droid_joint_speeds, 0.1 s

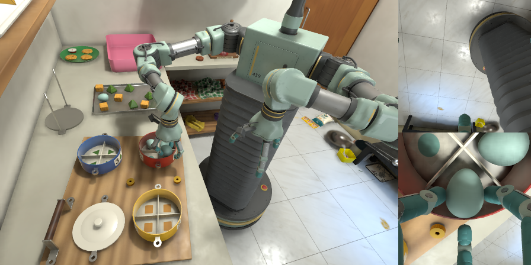R joints 78 38 -86 102 -134 108 63, 493 -183 76, -1 0 -100, -83 56 1, 50, tips 0 -31 146, 27 16 148, -32 19 147. L joints 101 32 -88 112 -116 114 -47, 438 114 238, 0 0 -100, 0 -100 0, 142, tips 0 82 147, 71 -41 147, -71 -41 147. Torso joints 365. Base. Camera 940 176 732, -64 -34 -69, -55 83 10

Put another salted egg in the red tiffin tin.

[-0.11, -0.02, -0.02, -0.06, -0.05, -0.11, 0.03, 0.67, 0.000, 0.000, 0.000, 0.000, 0.000, 0.000, 0.000, 0.000, 0.000, 0.00, 0.00, 0.00, 0.00, 0.00, 0.00, 0.00, 0.00, 0.000, 0.000, 0.000, 0.000, 0.000, 0.000, 0.000, 0.000, 0.000, 0.000, 0.000, 0.000, 0.00]
